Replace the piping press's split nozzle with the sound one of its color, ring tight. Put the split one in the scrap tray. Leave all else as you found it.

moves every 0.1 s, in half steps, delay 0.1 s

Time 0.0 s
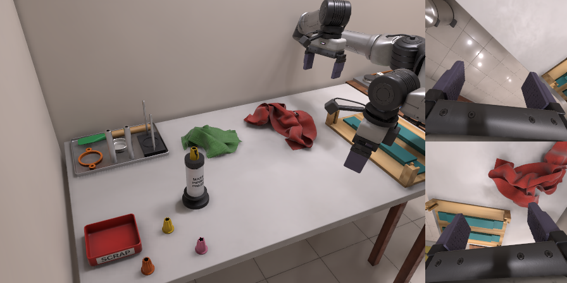C536 R588618510494599488435505576094e594609589 L586625412490599509558499582094e644586347

hold
B503500500
B511500502
B522500504
B534500505
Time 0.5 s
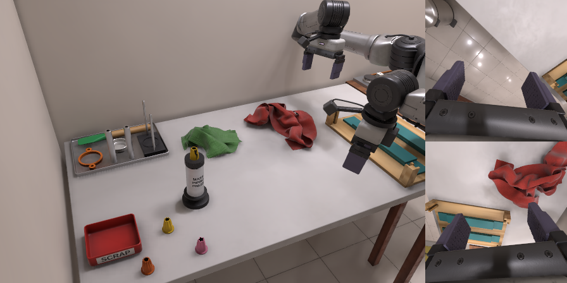C536 R586618509494599488435505575094e593609588 L584626411490599509557498582094e643586346

B545500506
B554499508
B561499509
B566499510
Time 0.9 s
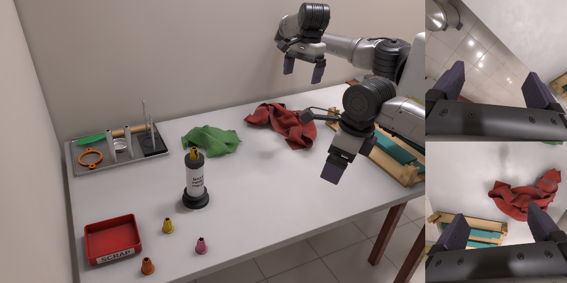C536 R567618500494599488433505574094e575609580 L567626401490599508556499583094e629586339

B568498510
B570497511
B569497510
B566497510
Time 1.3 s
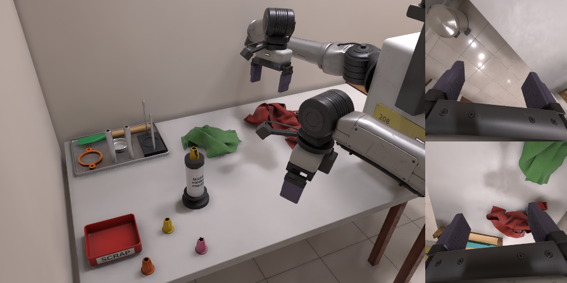C536 R539618486494599488431505572094e545609566 L543625387490599508553499585094e607586327

B561496509
B555496509
B546497507
B537497506
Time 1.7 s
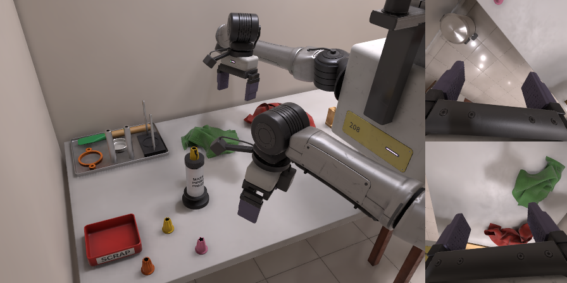C536 R515618473494599488429505570094e518609554 L521625375490599508551499586094e586586316

B526498504
B515499502
hold
hold
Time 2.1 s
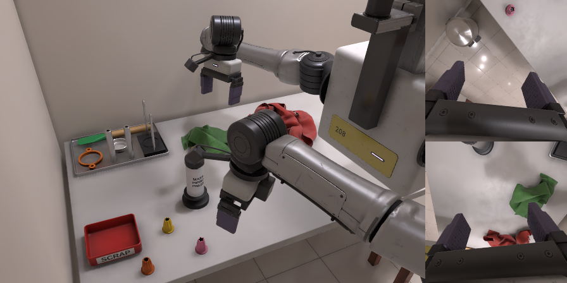C536 R506618468495599487428505570094e506609547 L513625370489599508550499587094e577586310

hold
hold
hold
hold
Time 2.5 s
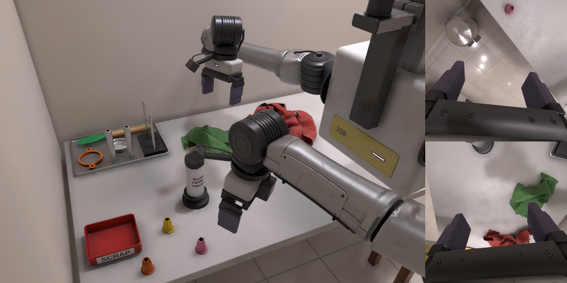C536 R506618469495599487428505570094e506609548 L513625370490599508550499587094e577586311

hold
hold
R502500497498500499500
R508498491496500495500
R515496483492500490500
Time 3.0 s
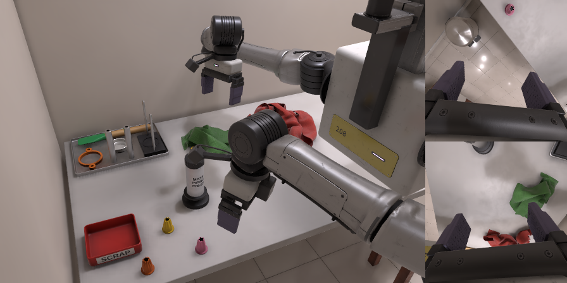C536 R506618468495599487428505570094e506609548 L513625370490599508550499587094e577586310

R519494476487502487500
R525494471484502484500e497496498
R532490463480502479500e498492496
R539484458479504473500e494492494
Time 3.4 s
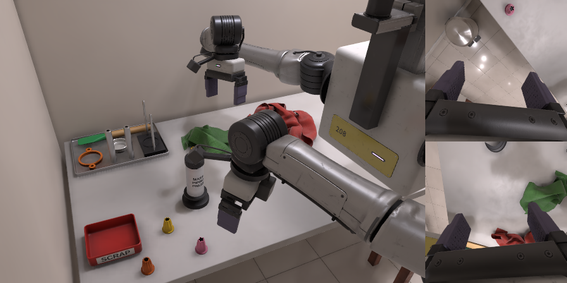C536 R510617464503598479430517569094e505609546 L513626370490599508550499587094e577587310

R545476452475506468500e492498493
R551470451473506463500e492498490
R556462450473508456500e492496490
R560452447473510451500e490494489
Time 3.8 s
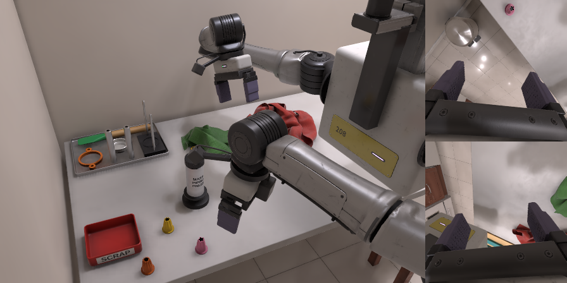C536 R520612455523590463439543567094e503608545 L513626370490599508550499586094e577587310

R561440446475512445500e489492487 Le500500500
R560428447476514439500e489494487
R556418450477516433500e492492486
R551408451479518427500e492492486
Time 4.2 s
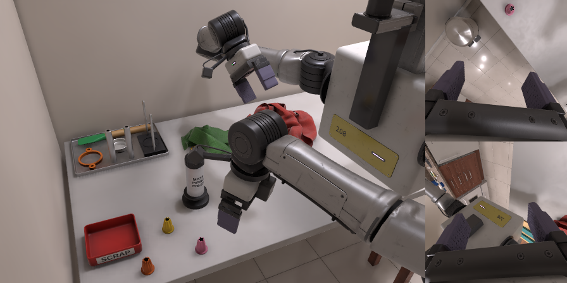C536 R532600444550568446467573561094e501606542 L513626370490599508550499586094e577586310

R541398452483518420500e490488485
R529390456489518414500e489490487
R514386457493520411500e489488484
R499388460497520407500e490488482
